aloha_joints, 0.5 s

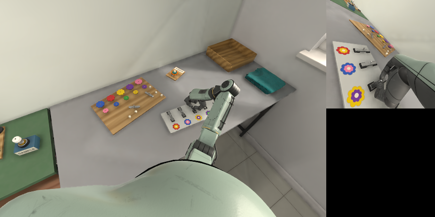R joints 6 32 77 44 -104 -77, 656 81 22, 1 9 -100, 11 99 9, 3, tips 22 40 128, 24 70 130, 8 54 76, -13 51 67. Torso joints 570. Base. Head 24 54. Camera 97 30 741, 54 24 -81, 41 -91 0
[0.108, 0.565, 1.347, 0.763, -1.823, -1.336, 0.02, 0.022, 0.040, 0.128, 0.024, 0.070, 0.130, 0.008, 0.054, 0.076, -0.013, 0.051, 0.067, 0.570, 0.000, 0.000, 0.000, 0.420, 0.944]

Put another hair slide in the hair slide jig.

[0.108, 0.570, 1.363, 0.767, -1.839, -1.321, 0.03, 0.022, 0.040, 0.128, 0.024, 0.072, 0.131, 0.008, 0.052, 0.088, -0.013, 0.049, 0.079, 0.570, 0.000, 0.000, 0.000, 0.419, 0.944]
